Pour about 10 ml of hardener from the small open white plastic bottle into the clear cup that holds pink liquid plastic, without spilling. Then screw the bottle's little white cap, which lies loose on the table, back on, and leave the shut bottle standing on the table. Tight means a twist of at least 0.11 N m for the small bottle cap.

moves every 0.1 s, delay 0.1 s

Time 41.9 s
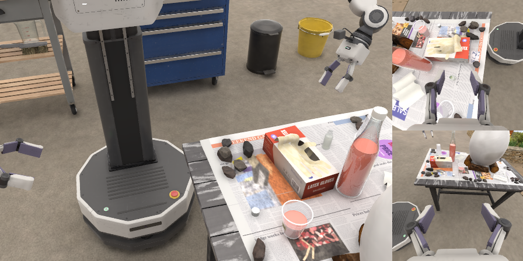C540 R418631379588546510519484403096e365546426 L604651482449573455451519585055e586564553

L516539499502463517500
L513541498502469514500
L507538496501481509500
L501534495501490504500
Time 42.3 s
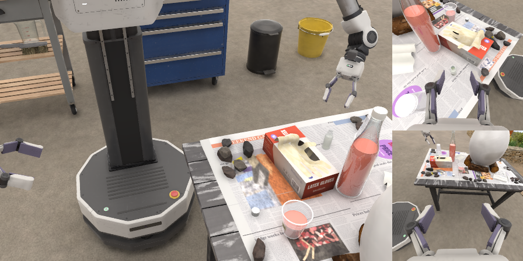C540 R418631379588546510519484403096e365546426 L611666481459565436416502554055e586570541

L497523496
L496511498
hold
hold
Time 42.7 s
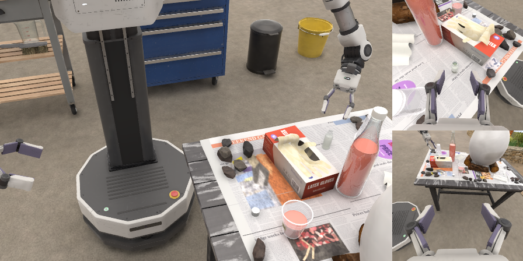C540 R418631379588546510519484403096e365546426 L611675480461564434413500550055e584578530

hold
hold
hold
hold
L497497501
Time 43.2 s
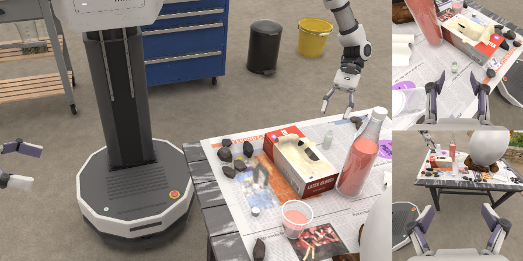C540 R418631379588546510519484403096e365546426 L611674480462565434413500550055e584577530

L497496501
hold
hold
hold
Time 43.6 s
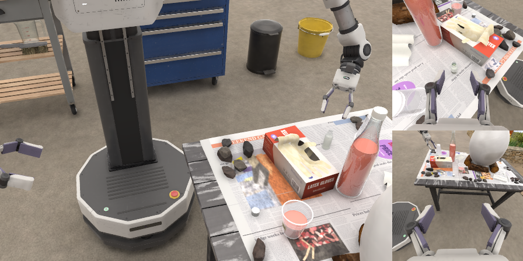C540 R418631379588546510519484403096e365546426 L610674480462565434414500550055e585577531

L498506496
L497515491
L494523484
L492526480
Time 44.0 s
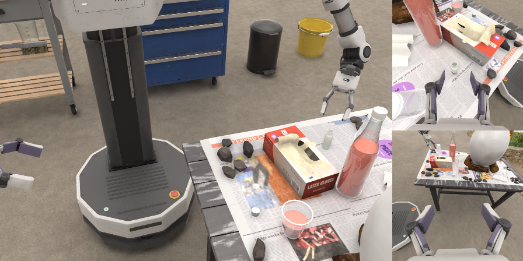C540 R418631379588546510519484403096e365546426 L610676478461565434414500550055e584579527

L491524480
L490520484499500500490
L492514488
L493509491
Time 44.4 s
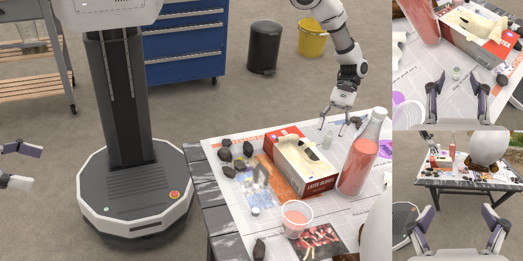C540 R418631379588546510519484403096e365546426 L607686471461564434414499551051e580590517

L495504494
hold
hold
L499499501500499499477
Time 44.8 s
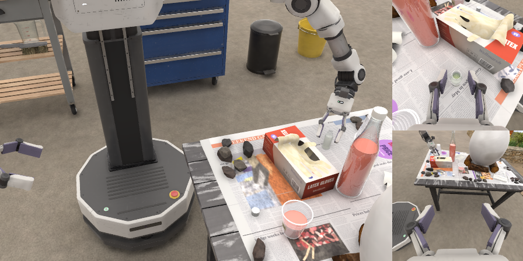C540 R418631379588546510519484403096e365546426 L605689468461564434414500551045e578593514

hold
L499498501500500500500
hold
L499498501500500500495
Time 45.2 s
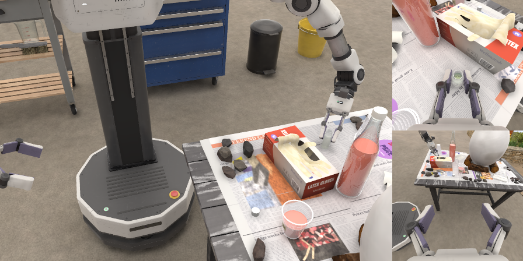C540 R418631379588546510519484403096e365546426 L606689468462564434413500550025e578593514

hold
hold
hold
hold
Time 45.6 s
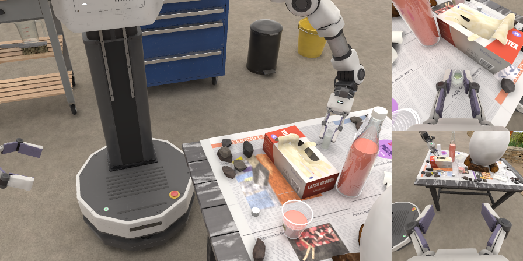C540 R418631379588546510519484403096e365546426 L606689468462564434413500550025e578593514

hold
L499486500
L499473500
L497458499501501499500
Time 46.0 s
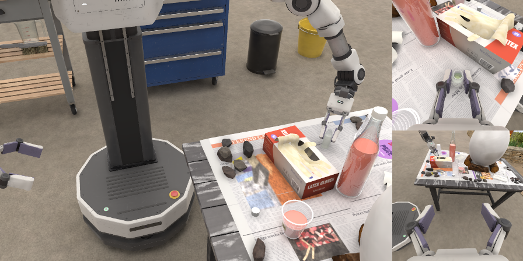C540 R418631379588546510519484403096e365546426 L606688468462564434413500550025e578591515

L493452498501502498500
L488449495502504496500
L483451492503506495500
L476454487505507493500
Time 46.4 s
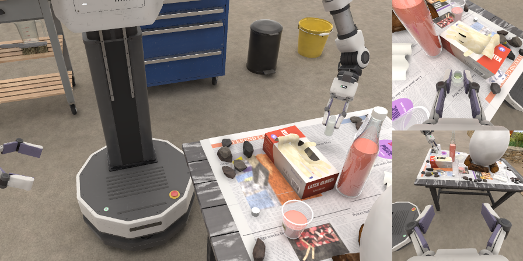C540 R418631379588546510519484403096e365546426 L604672467463566435414502551025e583572525

L470456483506508492500
L463459479506509490500
L459464476505509490500
L457471473505509490500
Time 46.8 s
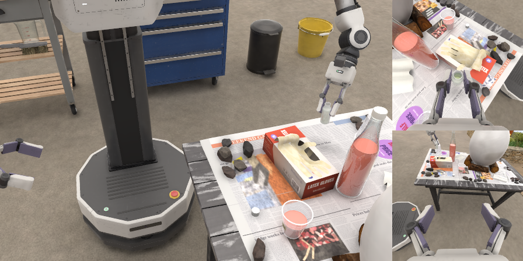C540 R418631379588546510519484403096e365546426 L593656460464575444420507560025e584558538

L458476469506508490500
L462483462506508490500
L466490457506508491500
L473500453505509491500
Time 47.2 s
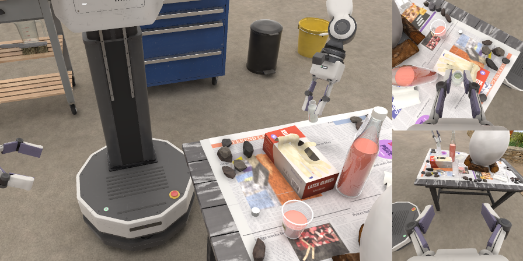C540 R418631379588546510519484403096e365546426 L578647448470583454429512569025e579544525

L478506449505509490500
L484511447505509490500
L487514446505508490500
L491517446505508490500
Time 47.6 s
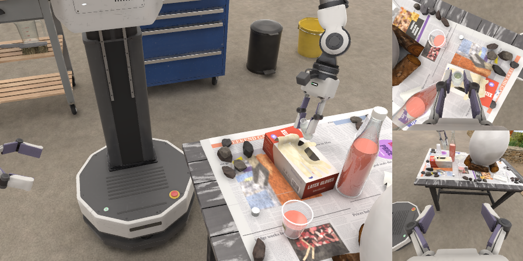C540 R418631379588546510519484403096e365546426 L569649429476590464439515578025e563539496

L493519447504508490500
L496521449504508491500
L498521451504507491500
L499520456503505493500
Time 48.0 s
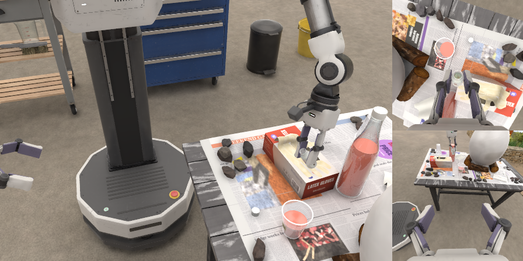C540 R418631379588546510519484403096e364546426 L566656408484595473450516585025e547551475

L499518462501504495500
L500515470
L500511477499501499500
L500506487
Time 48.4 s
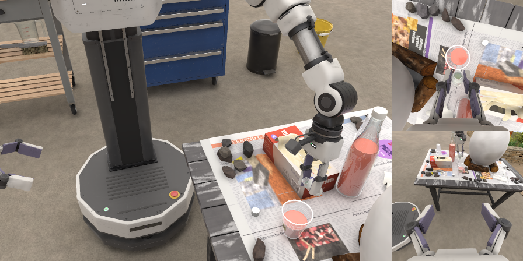C540 R418631379588546510519484403096e364546426 L566663393490597478456516588025e539571466

hold
hold
hold
hold
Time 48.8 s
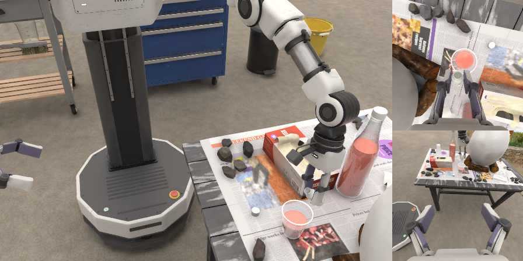C540 R418631379588546510519484403096e364546426 L566665389490597477456516588025e537579465

L499499503
hold
L499500505
hold
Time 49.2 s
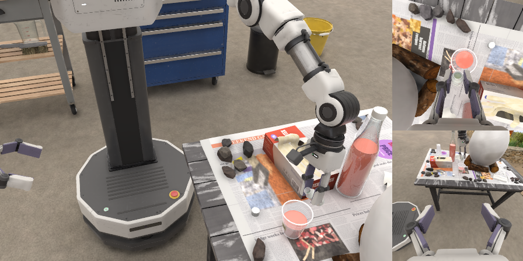C540 R418631379588546510519484403096e364546426 L566665389490597477456516588025e537580465

hold
hold
L499498503
hold
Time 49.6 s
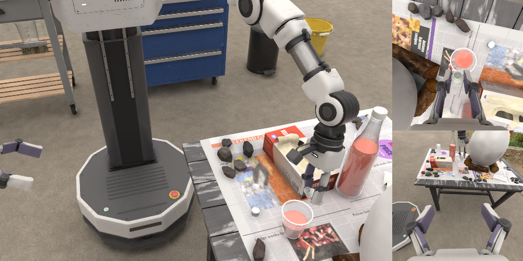C540 R418631379588546510519484403096e364546426 L566665389490597477456516588025e538579465

hold
hold
hold
hold
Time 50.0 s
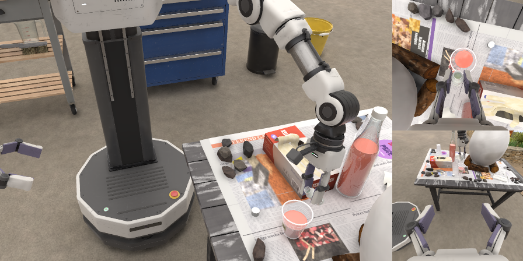C540 R418631379588546510519484403096e364546426 L567665389490597477456516588025e538578465

hold
hold
hold
L497501502498501499500
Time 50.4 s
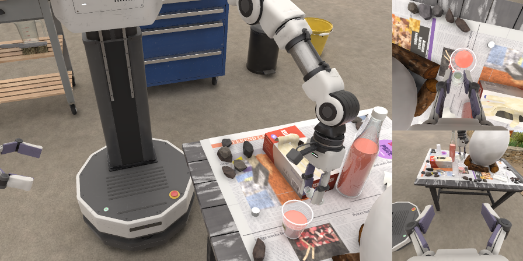C540 R418631379588546510519484403096e364546426 L567665389490597477456516588025e538578465

L495503502496502497500
L496505502498502490500
L499506503501501483500
L500506502504500479500
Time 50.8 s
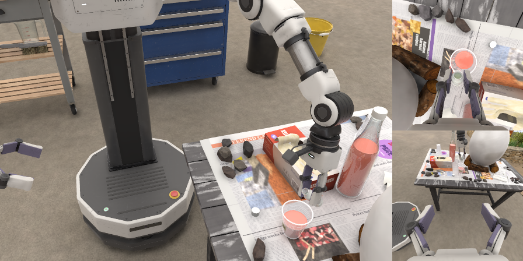C540 R418631379588546510519484403096e364546426 L566667389494596474458521588025e537575465

L500505502504500478500
L500504501504500478500
L500504502504500478500
L499503502505500478500
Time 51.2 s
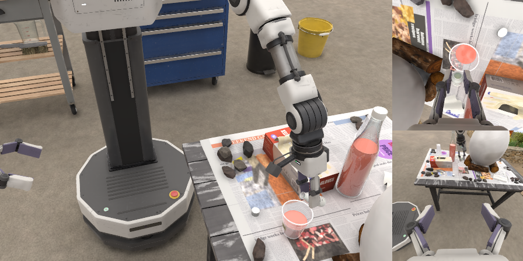C540 R418631379588546510519484403096e364546426 L566670390520596479466527590025e530571461

L499503502505500477500
L499501501504499477500
L499501501504499477500
L499499501504500477500
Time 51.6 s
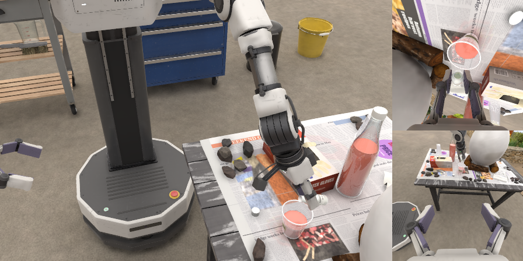C540 R418631379588546510519484403096e364546426 L566671390546587484474531592025e521575458

L499498501504500479500
L499498501502500485500
L499498502
hold
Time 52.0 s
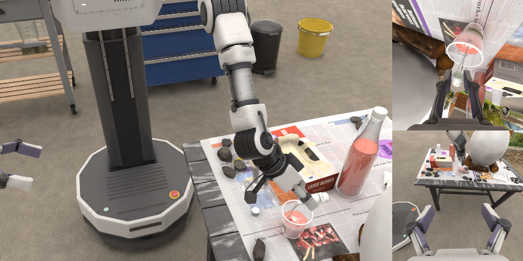C540 R418631379588546510519484403096e364546426 L565671389567573488482532593025e514582456

hold
hold
L500499502499500502500
L501499502498500508500
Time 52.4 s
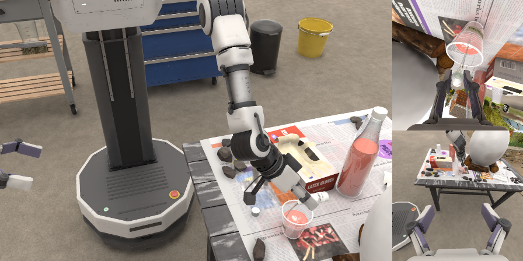C540 R418631379588546510519484403096e364546426 L565671389569572488483532593025e514582456

L502499503497500516500
L502498503496500521500
L501498503496500522500
L501497503496500522500
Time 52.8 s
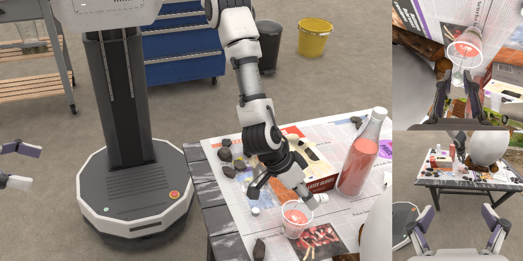C540 R418631379588546510519484403096e364546426 L566671389556582485477532592025e518577457

L500496502495500522500
L500495502495500522500
L500493502495500522500
L500493502496500523500
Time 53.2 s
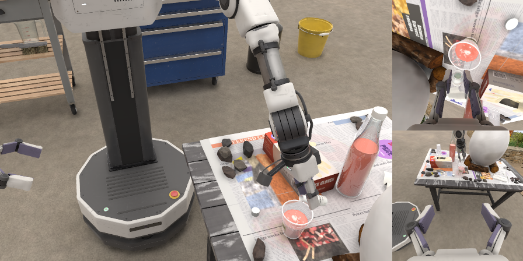C540 R418631379588546510519484403096e364546426 L566670389531593481468529590025e526572460

L499492502496500523500
L498492502496500523500
L498492502495500521500
L498494502496501514500
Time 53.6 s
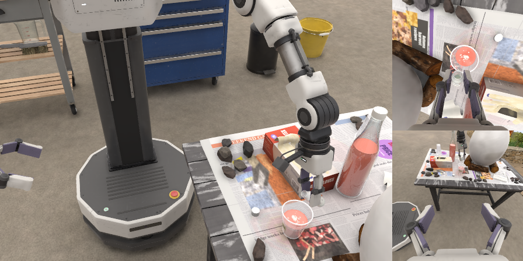C540 R418631379588546510519484403096e364546426 L566668389503597476460523589025e534573463

L498496502
hold
hold
hold
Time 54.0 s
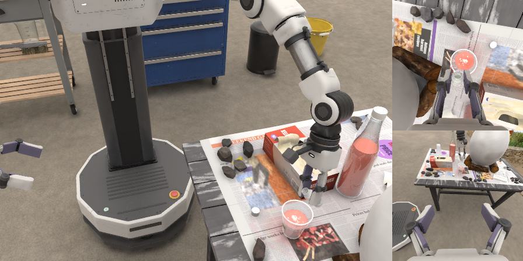C540 R418631379588546510519484403096e364546426 L566666389491596473458521588025e538575465

hold
hold
hold
hold
